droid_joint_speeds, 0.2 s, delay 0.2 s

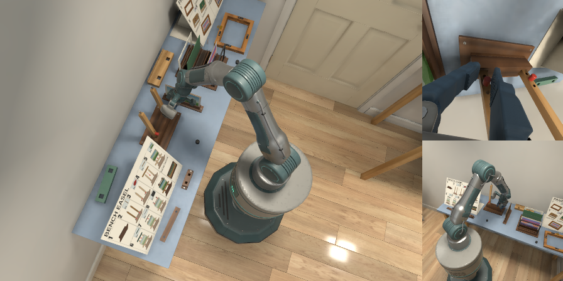R joints 46 34 112 44 36 -53, 467 -308 92, 36 22 -91, 42 83 37, 26. Torso joints 130. Base. Camera 428 329 1525, -10 -33 -94, -99 5 9

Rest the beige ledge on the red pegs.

[0.07, -0.16, 0.11, -0.08, 0.07, 0.02, 0.92, 0.000, 0.000, 0.000, 0.00]
